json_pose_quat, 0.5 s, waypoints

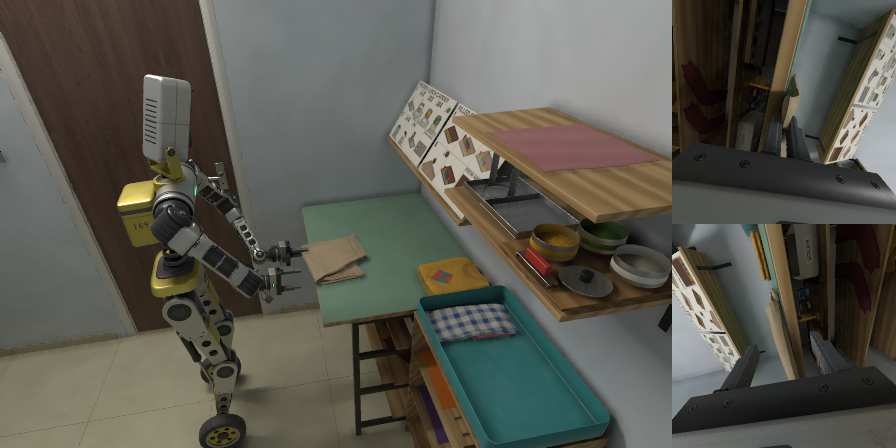R 423 -49 793, 99 0 -10, -10 0 -99, 71. L 493 135 787, 99 0 -10, 10 0 99, 8. Base. Camera 287 -1299 1826, 20 82 -53, 96 -27 -5
{"right": {"position": [0.423, -0.049, 0.793], "rotation": [0.473, -0.525, 0.525, -0.474], "gripper": 0.071}, "left": {"position": [0.493, 0.135, 0.787], "rotation": [0.475, 0.526, 0.525, 0.472], "gripper": 0.008}, "base": [0.000, 0.000, 0.000]}

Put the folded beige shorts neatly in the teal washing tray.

{"right": {"position": [0.424, -0.039, 0.793]}, "left": {"position": [0.480, 0.146, 0.788], "rotation": [0.474, 0.526, 0.525, 0.472], "gripper": 0.005}, "base": [0.001, 0.000, 0.000]}
